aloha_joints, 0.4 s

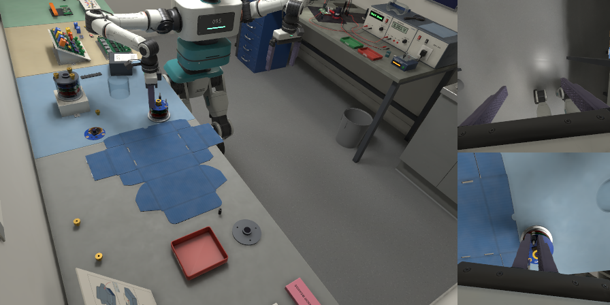R joints -23 98 25 115 -82 89 -46, 361 -423 82, 0 0 -100, -96 28 0, 16. L joints 122 29 -104 82 -63 97 -129, 490 155 235, 0 0 -100, 0 -100 0, 128. Torso joints 299. Base. Camera 1524 -829 948, -59 44 -68, 51 86 11
[2.134, 0.507, -1.812, 1.429, -1.094, 1.686, -2.251, 1.00, -0.401, 1.714, 0.441, 2.006, -1.437, 1.549, -0.799, 0.13, 0.299, 0.000, 0.000, 0.000]

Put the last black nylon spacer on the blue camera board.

[2.134, 0.508, -1.812, 1.429, -1.094, 1.686, -2.251, 1.00, -0.375, 1.721, 0.453, 2.000, -1.414, 1.580, -0.800, 0.13, 0.299, 0.000, 0.000, 0.000]
